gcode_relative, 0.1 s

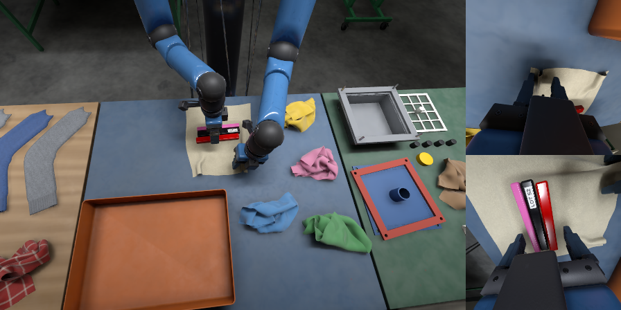R 367 -22 48, 0 0 -100, 99 12 0, 79. L 487 76 19, 1 -23 -97, 7 -97 23, 36. Base. Camera 738 10 704, -39 5 -92, 0 100 6

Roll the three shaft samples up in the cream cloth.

T1 G91 G1 X0.0 Y0.1 Z-1.9
T2 G91 G1 X1.3 Y0.6 Z1.0 A0.0 B0.0 C0.0 S32.0
